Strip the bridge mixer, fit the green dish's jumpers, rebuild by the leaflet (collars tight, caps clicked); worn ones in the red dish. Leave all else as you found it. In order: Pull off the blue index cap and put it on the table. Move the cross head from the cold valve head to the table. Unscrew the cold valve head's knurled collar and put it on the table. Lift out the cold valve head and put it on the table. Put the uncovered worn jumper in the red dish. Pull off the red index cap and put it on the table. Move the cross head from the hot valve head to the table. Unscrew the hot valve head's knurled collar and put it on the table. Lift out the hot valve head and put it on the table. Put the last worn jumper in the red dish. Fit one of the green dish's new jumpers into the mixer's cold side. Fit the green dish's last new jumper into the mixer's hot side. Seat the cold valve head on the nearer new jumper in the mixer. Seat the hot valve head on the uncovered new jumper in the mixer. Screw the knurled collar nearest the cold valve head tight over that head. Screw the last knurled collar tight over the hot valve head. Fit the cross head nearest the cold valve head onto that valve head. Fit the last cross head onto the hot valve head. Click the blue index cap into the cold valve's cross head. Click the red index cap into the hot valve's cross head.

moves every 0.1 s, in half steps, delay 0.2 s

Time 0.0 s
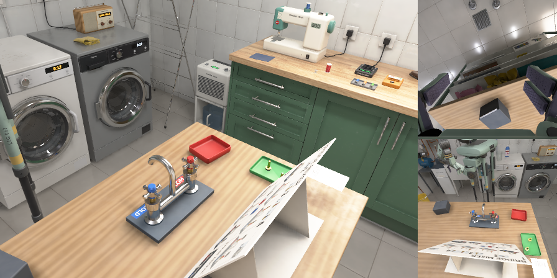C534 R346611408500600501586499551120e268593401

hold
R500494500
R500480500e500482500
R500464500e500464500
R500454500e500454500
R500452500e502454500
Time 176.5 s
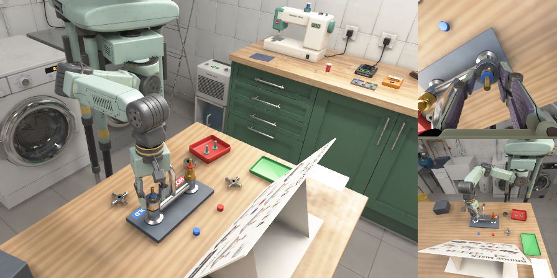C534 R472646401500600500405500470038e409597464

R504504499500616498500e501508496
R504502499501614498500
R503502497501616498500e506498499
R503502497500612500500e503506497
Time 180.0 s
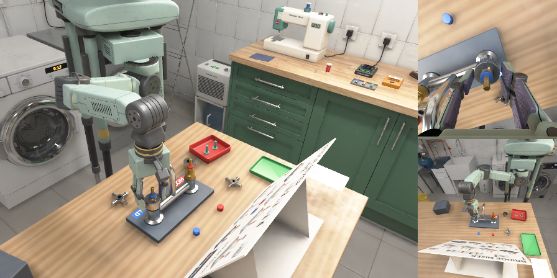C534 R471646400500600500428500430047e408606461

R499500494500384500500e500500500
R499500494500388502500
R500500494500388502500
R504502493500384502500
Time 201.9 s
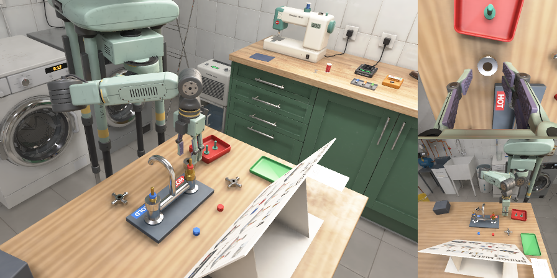C534 R492653459500600500580500441053e403608463

R500536498
R500534498
R500526500
R500516500
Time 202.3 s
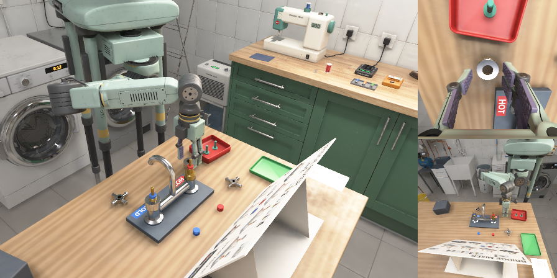C534 R492658459500600500580500440053e402611462

R500508500
hold
hold
R500500500500500502481
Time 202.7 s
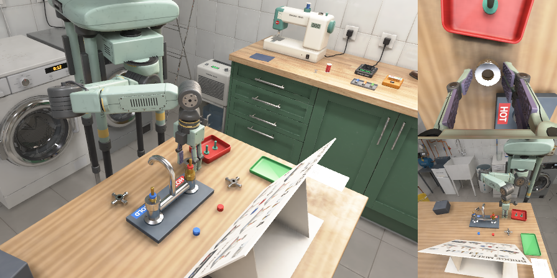C534 R492663459500600500580500440053e402613462

hold
R500500500500500500500
hold
hold
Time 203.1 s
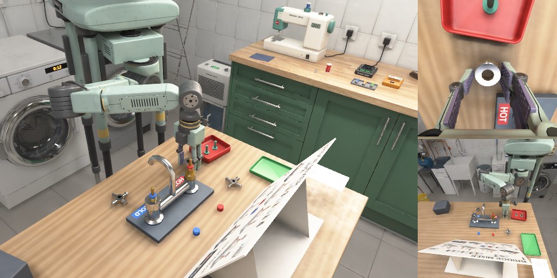C534 R492663459500600500580501440044e403612462

hold
R500500500500500500494
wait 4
R501482498500490500500
R502462491500476500500
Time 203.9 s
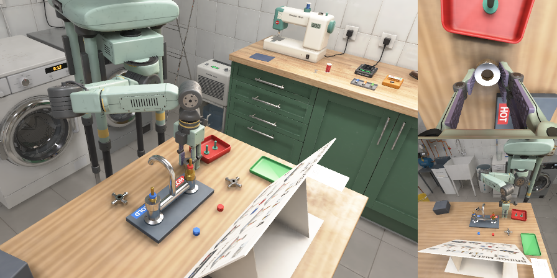C534 R492663459500600500580500440039e402612462

R504438474500456500500e512482499
R505418455500436500500e518454506
R507410447500426502500e525456502
R508408442499420502500e531458500
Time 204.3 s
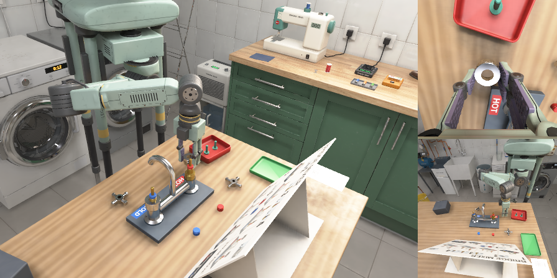C534 R493655456500600500590500456039e404610462

R508410436498412500500e535458501
R508416436498412500500e540472496
R510442435498414500500e538476496
R510470435498418500500e533486494
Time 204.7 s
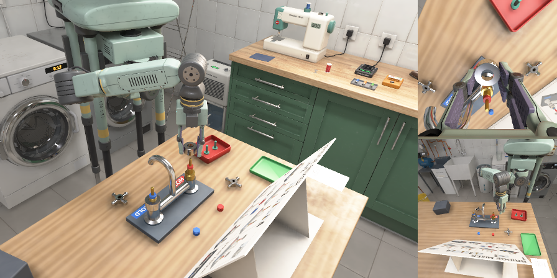C534 R494635443500600500599500514039e410601462

R506490449498428500500e525498492
R502498468498442500500e516510490
R502500485498466500500
hold
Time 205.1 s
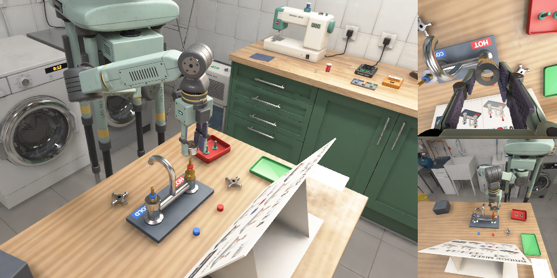C534 R496627430500600501573499568039e417598461

R500502500
hold
R500502500
R500512500
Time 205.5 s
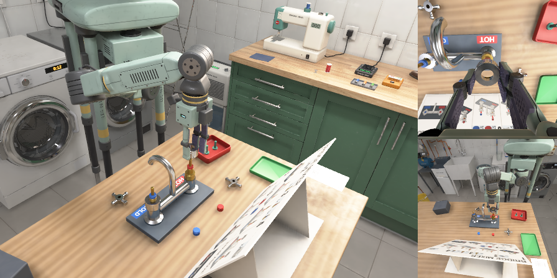C534 R496627428500600500562500578039e418599460

R500526500
R498538500
R498542500
R500536500
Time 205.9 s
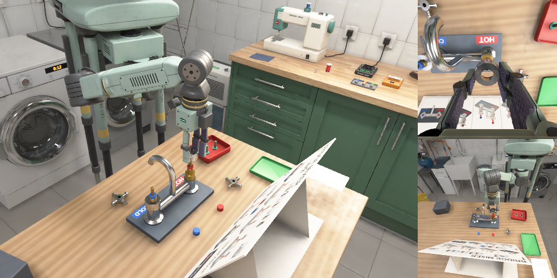C534 R496631429500600500563500578039e417601459

R500528500
R500520500
R500514500
hold
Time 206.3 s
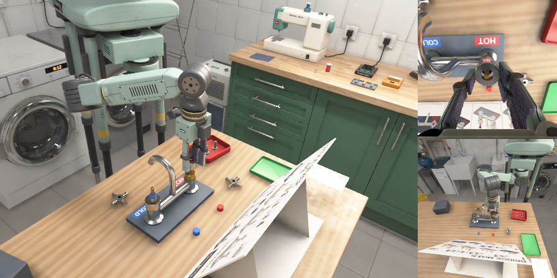C534 R496638429500600500563500578039e415605458

hold
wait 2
R500502500
R500504500
R500508500
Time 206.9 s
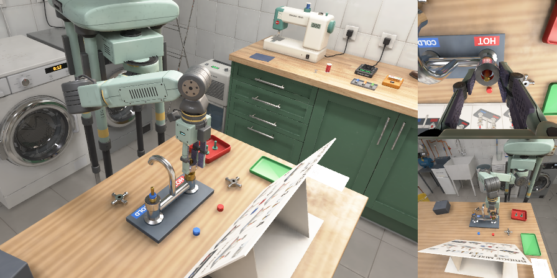C534 R496639429500600500563500578039e415606458

R500510500
R500510500
R500510500
R500510500
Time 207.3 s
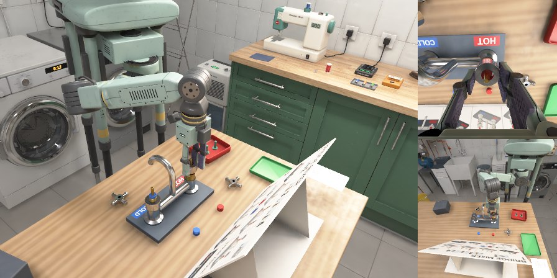C534 R496641429500600500563500578039e415607458

R500510500
R500510500
R500510500
R500510500
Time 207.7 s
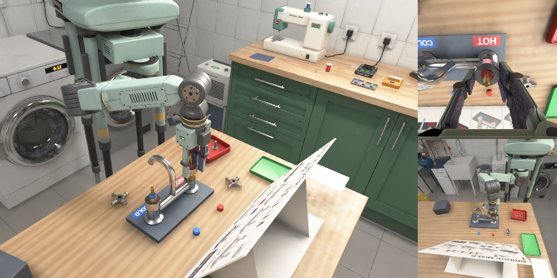C534 R496643429500600500563500578039e414608458

R500512500
R500500500
hold
hold
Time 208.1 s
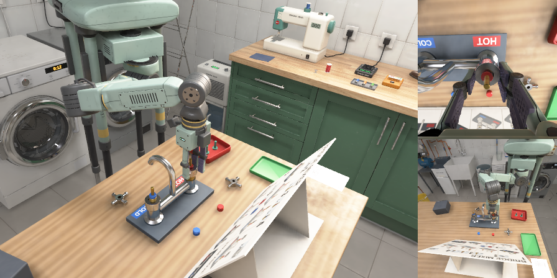C534 R496644429500600499563501578039e414608458

hold
hold
hold
R500496500
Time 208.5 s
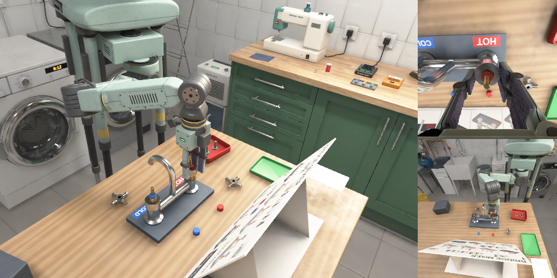C534 R496644429500600500563500578039e414608458

R500492500
hold
hold
hold
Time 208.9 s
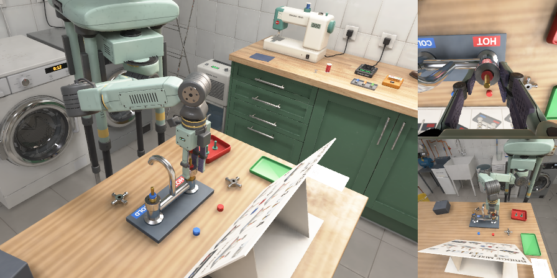C534 R496643429500600500563500578039e414608458

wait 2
R498502499500498502500
R498504499
R500506500500500500500e497492503
R500508500e494482508
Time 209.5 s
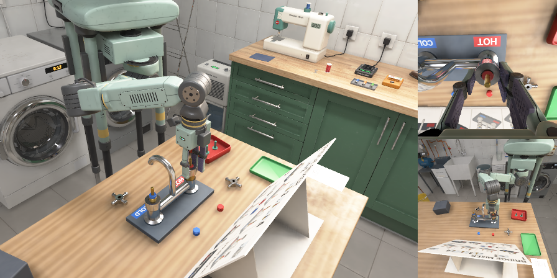C534 R496644428500600500562500578039e414608458

R500508500e494482508
R500508500e497490505
hold
R500502500
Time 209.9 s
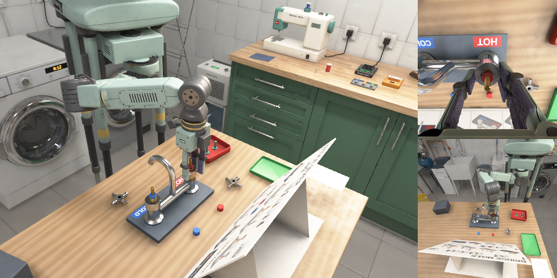C534 R496645428500600500562500578039e414605459

hold
hold
R498500499500546500500
R495500497500594500500
R493500498500614498500
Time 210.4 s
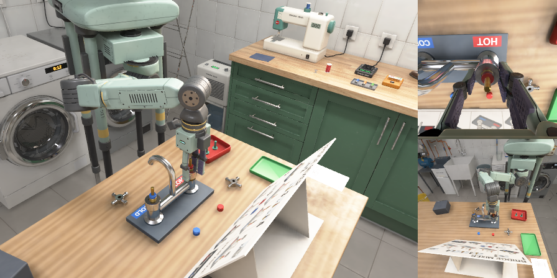C534 R496646428500600500562500578039e413605459

R494500500500612498500
R494500500500614498500e494462518
R494500501500612498500e493472514
R495500503500612498500e493496504
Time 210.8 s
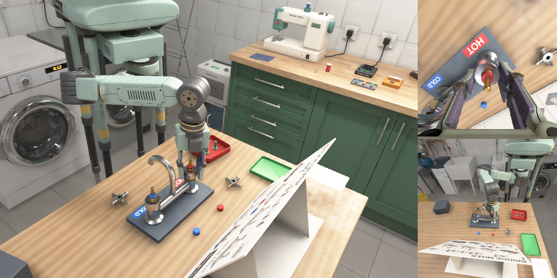C534 R495646428500600500600500503039e412598462

R495500503500614498500e492502502
R495500505500612498500e494506500
R497500505500616498500
R498500507500612498500e494502501
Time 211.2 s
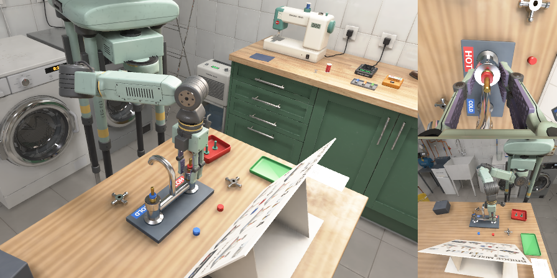C534 R494646428500600500576500435039e411597463

R500500506498614499500e494502501
R501500506500612498500e498508499
R501500506500612498500
R503500505498614499500e500500500
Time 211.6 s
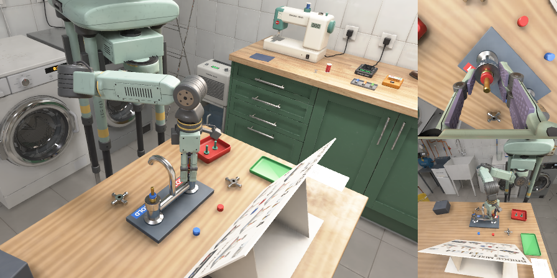C534 R493646429500600500500500400039e410597463

R505500503500614500500e501502498
R505500503500612500500e503506495
R505500503498614499500e504500499
R506500500498616499500e502496501
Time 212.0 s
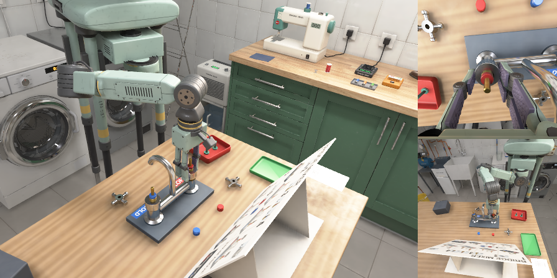C534 R494646431500600500426500433039e410597463

R506500499500614498500e506500499
R506500499500612498500e504494501
R505500497500614498500e503502497
R505500497500612498500e503502497
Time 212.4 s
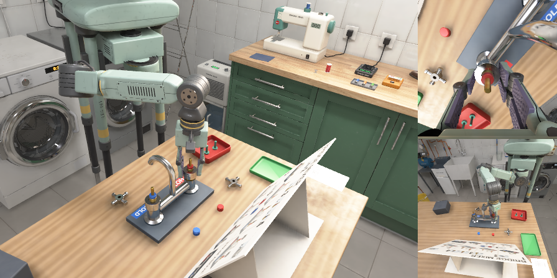C534 R495646431500600500401500512039e411597463

R503500495500612498500e501508496
R503500495498614499500
R500500494498606499500e500482508
R499500496498568499500
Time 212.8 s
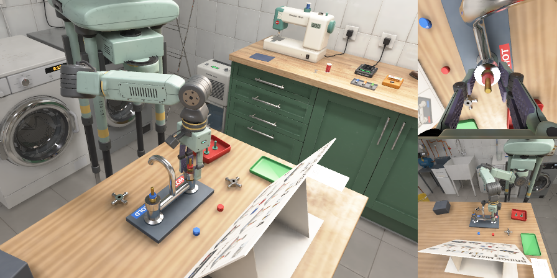C534 R496646430500600501443499582039e413597462

hold
hold
hold
R498500500498500500510
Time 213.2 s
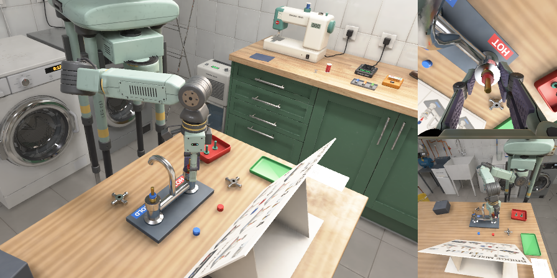C534 R496646430500600500491500600039e413595463

R498500500498500500508
R500500500
hold
R500500502500474500500
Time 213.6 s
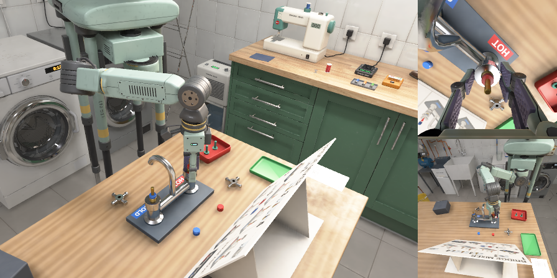C534 R496646429500600500491500600047e413595464

R499500504500428502500
R497500505500396502500
R497500505500386502500
R495500503500386502500
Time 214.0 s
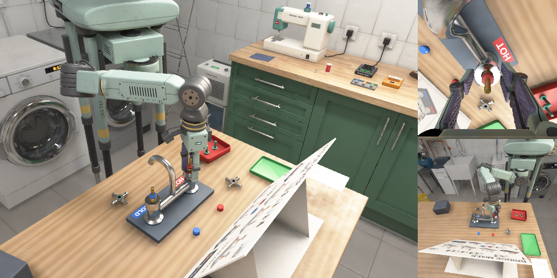C534 R496646430500600500457500590047e413596463

R495500503500384502500e497540486
R494502501502386501500
R496502501502388501500e496510499
R496500499500386500500e495496503
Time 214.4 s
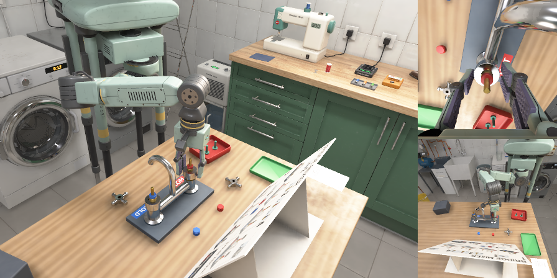C534 R495646431500600500403500526047e412604460

R494498500500386500500
R495500497500386502500e495496503
R497502495500384502500
R497498495500386500500e498500500
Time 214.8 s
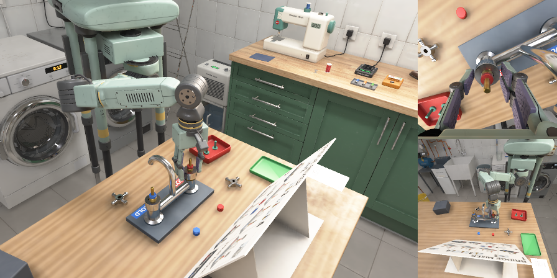C534 R494646431500600500417500444047e411606460

R497500495500386500500e499494502
R499500494500386502500
R501500496500388502500e504498499
R503500495500384502500
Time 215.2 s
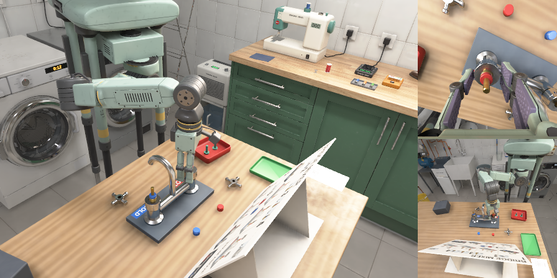C534 R493646429500600500487500401047e410605460

R501498496500386500500e505510495
R503502495500388500500e502494501
R505502495500384502500
R505498497500386502500e506498499
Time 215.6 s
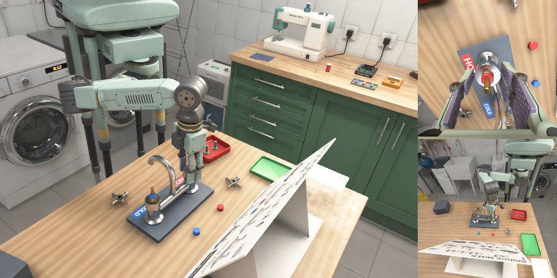C534 R494646428500600500567500426047e411607459

R506500499500384500500e504492501
R504500501500384500500
R505500503500386502500e504500499
R506500500500384502500e504492501
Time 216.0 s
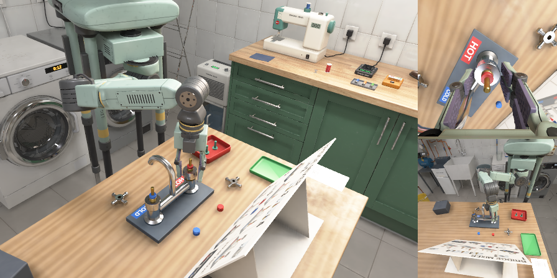C534 R495646428500600500600500502047e412605459

R505498503500386500500
R503500503500412500487
R502502501500456500500
hold
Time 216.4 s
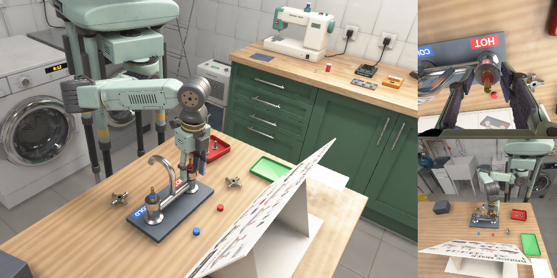C534 R496646428500600500565499576047e413606459

hold
R500500500500500500500
hold
R498500500500526500494
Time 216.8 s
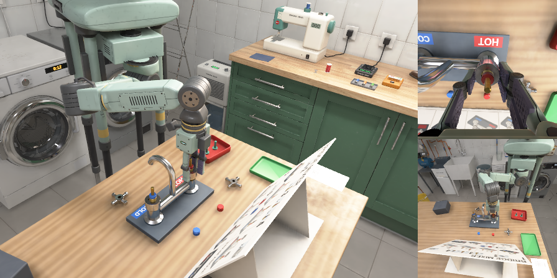C534 R496646428500600500557500582039e414608458

R498500499500572500500
R495500497500604500500
R495500497500612500500
R494500500500612500500
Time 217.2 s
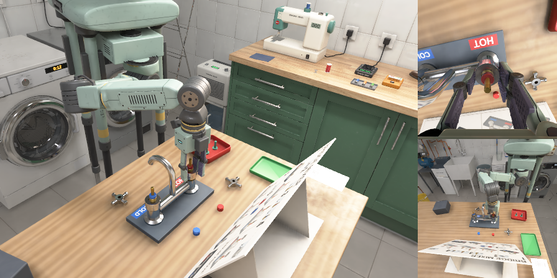C534 R496646428500600500582500558039e413606459

R494500500500614498500e492464517
R494500501500614498500
R494500501500614498500e494484510
R495500503500614500500e495498503
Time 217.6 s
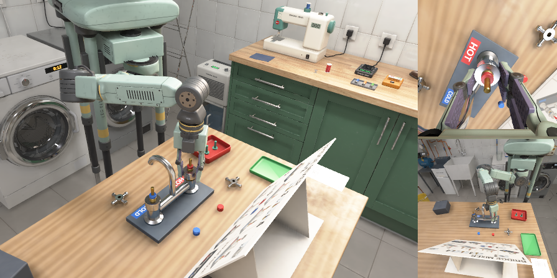C534 R495646428500600500597500476039e412600462

R495500505500616498500e495498503
R497500505498616499500e494500501
R497500505500616500500
R500500506500614498500e496500501
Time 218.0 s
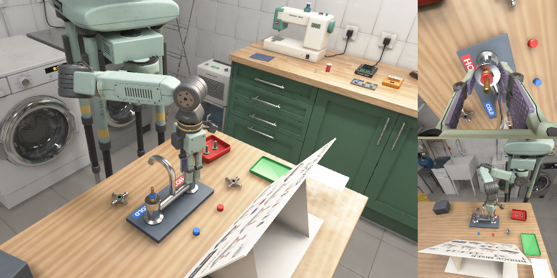C534 R493646429500600500536500407039e411597463

R500500506500616498500e498502500
R501500506500616500500e500506498
R503500505500614500500e502500500
R503500503500612500500e501506498
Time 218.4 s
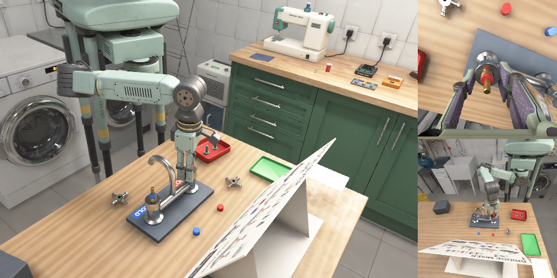C534 R493646430500600500462500408039e410597464

R505500503500616498500
R505500503500618498500e503502497
R506500500500616498500e503500497
R506500499500616498500e505506495
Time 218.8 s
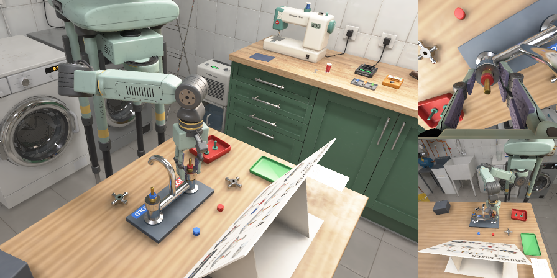C534 R494646431500600500405500468039e411597464

R506500499500614498500e506500499
R505500497500614498500e504500499
R503500497500614498500e503502497
R503500495500612498500
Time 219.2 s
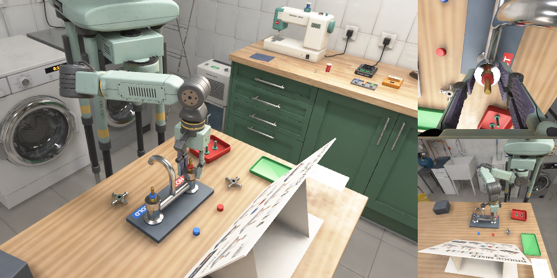C534 R496646431500600500420500560039e412597463

R503500495500616498500e504484507
R501500496498592499500e501504498
R500500498498544500500
R500500500500512500500
